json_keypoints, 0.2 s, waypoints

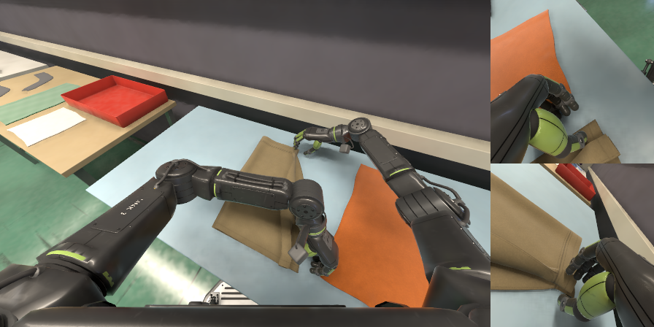R 617 -246 879, 14 26 -95, 47 83 30, 31, tips 15 24 124, 21 70 125, 4 69 125, -12 70 121, -27 72 109. L 190 -164 870, -8 24 -97, 47 86 17, 32, tips 15 -23 124, 21 -70 125, 4 -71 125, -13 -71 122, -28 -73 109. Base. Head 0 49. Camera 101 -3 1377, 66 0 -75, 0 -100 0
{"right": {"points": [600.4, -277.4, 993.2, 605.5, -266.7, 871.1, 629.4, -224.7, 886.3], "thumb": [15.2, 23.7, 124.0], "index": [20.8, 69.6, 125.1], "middle": [4.0, 69.1, 125.0], "ring": [-12.3, 69.7, 121.3], "little": [-27.4, 71.9, 109.4]}, "left": {"points": [200.0, -192.9, 986.2, 202.6, -141.5, 874.7, 177.9, -186.7, 865.6], "thumb": [15.2, -23.3, 124.1], "index": [21.2, -70.5, 125.1], "middle": [3.6, -70.6, 124.9], "ring": [-12.9, -70.8, 121.7], "little": [-27.9, -72.7, 109.3]}, "base": [0.0, 0.0, 0.000], "head": [0.001, 0.850]}

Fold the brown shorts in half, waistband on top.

{"right": {"points": [598.2, -284.5, 999.4, 599.8, -278.3, 877.0, 624.8, -236.5, 889.8], "thumb": [15.2, 23.8, 124.0], "index": [20.5, 70.1, 125.1], "middle": [4.0, 69.0, 125.0], "ring": [-13.0, 69.5, 122.1], "little": [-27.0, 71.9, 109.4]}, "left": {"points": [198.1, -199.3, 991.7, 198.7, -152.0, 878.3, 173.7, -197.9, 871.3], "thumb": [15.4, -23.4, 124.1], "middle": [3.6, -70.7, 124.9], "ring": [-12.9, -70.9, 121.6], "little": [-27.8, -72.9, 109.3]}, "base": [0.2, 0.3, 0.000], "head": [0.003, 0.850]}
